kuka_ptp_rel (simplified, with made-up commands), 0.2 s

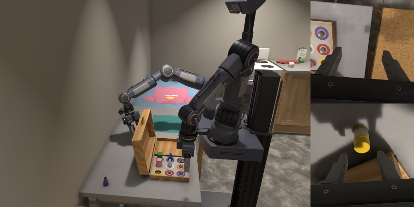R joints -10 76 14 47 -15 79 -124, 552 22 75, -35 20 -91, -50 -86 0, 50. L joints 70 2 27 120 -22 46 -30, 260 441 181, -1 0 -100, 0 100 0, 70. Torso joints 578. Base. Camera 311 1249 783, 9 -92 -38, -99 -10 0

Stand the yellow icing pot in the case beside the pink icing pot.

R: PTP_REL {A1 0.34, A2 1.09, A3 -0.15, A4 0.18, A5 -0.23, A6 -1.26, A7 -0.24}
